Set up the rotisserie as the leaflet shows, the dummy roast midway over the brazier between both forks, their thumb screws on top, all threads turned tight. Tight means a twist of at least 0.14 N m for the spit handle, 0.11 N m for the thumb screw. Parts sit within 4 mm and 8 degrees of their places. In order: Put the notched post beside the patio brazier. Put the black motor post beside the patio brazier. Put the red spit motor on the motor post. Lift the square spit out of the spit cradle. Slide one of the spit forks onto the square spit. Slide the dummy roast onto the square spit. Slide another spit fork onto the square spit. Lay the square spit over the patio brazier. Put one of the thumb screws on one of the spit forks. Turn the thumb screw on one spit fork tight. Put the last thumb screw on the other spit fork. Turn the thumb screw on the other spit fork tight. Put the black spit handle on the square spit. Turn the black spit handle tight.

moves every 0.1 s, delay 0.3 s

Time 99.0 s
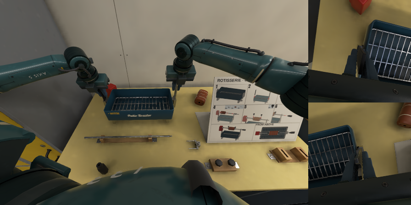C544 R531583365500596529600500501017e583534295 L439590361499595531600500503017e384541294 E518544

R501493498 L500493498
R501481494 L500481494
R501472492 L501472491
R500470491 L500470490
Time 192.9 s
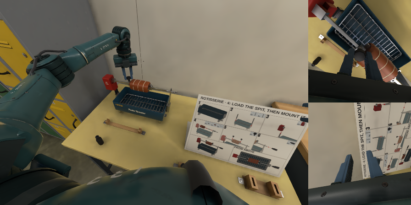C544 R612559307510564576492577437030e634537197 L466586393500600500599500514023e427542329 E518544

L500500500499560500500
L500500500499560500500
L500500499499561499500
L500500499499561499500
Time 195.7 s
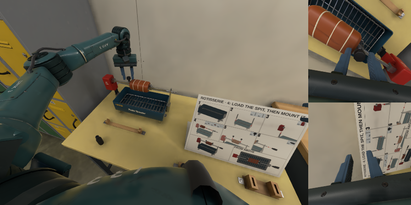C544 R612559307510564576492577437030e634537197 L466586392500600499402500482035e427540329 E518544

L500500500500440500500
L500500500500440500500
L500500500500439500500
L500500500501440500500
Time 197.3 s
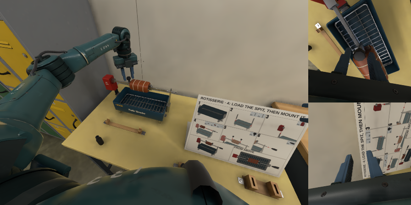C544 R612560307510564576492577437030e634537196 L466586393500600500580500559035e427543329 E518544

L500500500500487500500
hold
L500500500500504500500
L500500500500526500500
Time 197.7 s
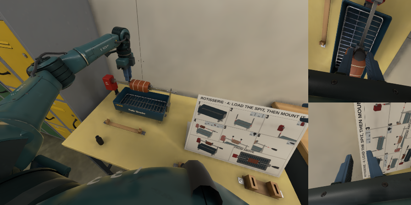C544 R612560307510564576492577437030e634537197 L466586393500600500521500598028e427544329 E518544

L500500500499548500500
L500500500499557500500
L500500500500559500500
L500500500500561500500
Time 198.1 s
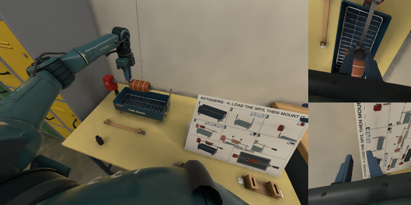C544 R612560307510564576492577437030e634537197 L466586393500600500532500595023e427543329 E518544

L500500500500560500500
L501500500500560499500
L500500500500560499500
L500500500500560500500
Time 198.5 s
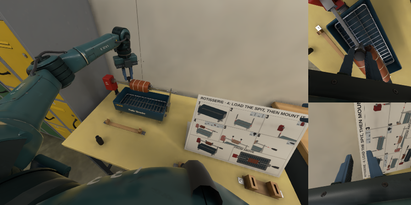C544 R612560307510564576492577437030e634537197 L466586393500600500593500536023e427543329 E518544

L500500500500560500500
L500500500499561500500
L500500500499560500500
L500500500499560500500
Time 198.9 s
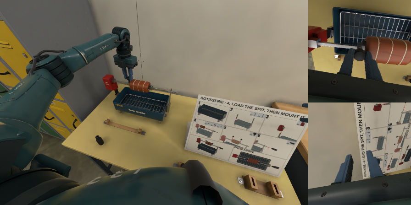C544 R612560307510564576492577437030e634537197 L466586393500600500587500450023e427542329 E518544

L500500499499561499500
L500500499499560499500
L500500500500561500500
L500500500500560500500
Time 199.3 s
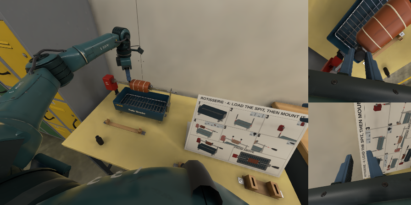C544 R612560307510564576492577437030e634537196 L466587393500600500514500401023e427541329 E518544

L500500499499560500500
L500500499499560500500
L500500500499561500500
L500500500499561500500
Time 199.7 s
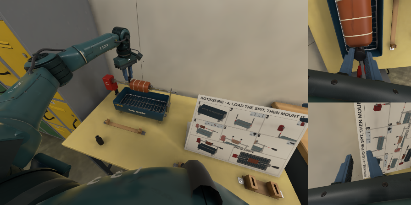C544 R612560307510564576492577437030e634537196 L466587393500600501431500428023e426541329 E518544

L500500499500555500500
L500500499500535500500
L500500500500513500500
L500500500
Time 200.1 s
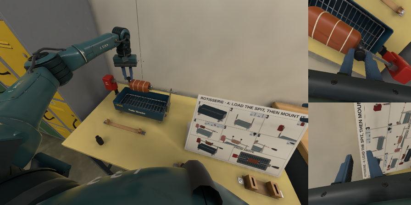C544 R612560307510564576492577437030e634537196 L466587393500600500400500497023e427540329 E518544

hold
L500500499499500500512
hold
L500500500500500500500
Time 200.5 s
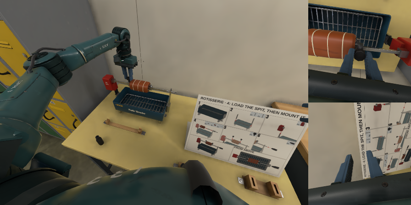C544 R612560307510564576492577437030e634537196 L466587393500600500408500539023e426540329 E518544

hold
L500500500500496500500
L500500500500475500500
L500500500500452500500
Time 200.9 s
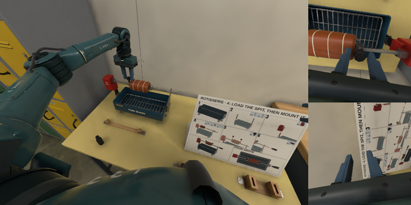C544 R612560307510564576492577437030e634537197 L466587392500600500408500539035e427540329 E518544

L500500500500442500500
L500500500500441501500
L500500500500440501500
L500500500501440500500
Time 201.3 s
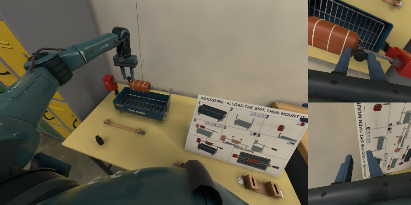C544 R612560307510564576492577437030e634537197 L466587392500600500400500504035e427541329 E518544

L500500500501440500500
L500499500500440500500
L500500500500440500500
L500500500500440501500
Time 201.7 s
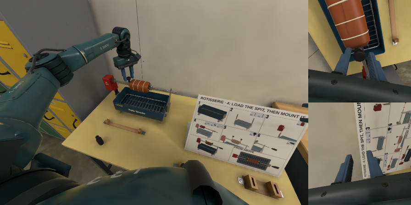C544 R612560307510564576492577437030e634537196 L466587392500600500435500424035e427541329 E518544

L500500500500440501500
L500500500501440500500
L500500500501441500500
L500500500500440500500
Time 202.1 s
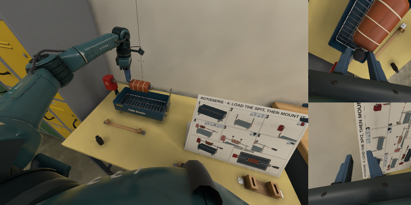C544 R612560307510564576492577437030e634537197 L466586392500600500507500400035e427542329 E518544

L500500500500440500500
L500500500500440501500e500497500
L500500500500440501500
L500500500501440500500
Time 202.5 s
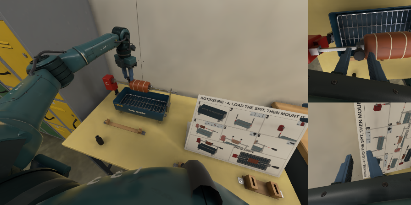C544 R612560307510564576492577437030e634537197 L466586392500600500588500453035e427542329 E518544

L500500500501440500500
L500500501500440500500
L500500500500440500500
L500500500500440500500
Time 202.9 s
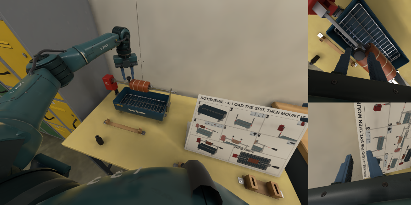C544 R612559307510564576492577437030e634537197 L466586392500600500592500539035e427542329 E518544

L500500500500440500500
L500500500500440500500
L500500500500440501500
L500500500500444501465
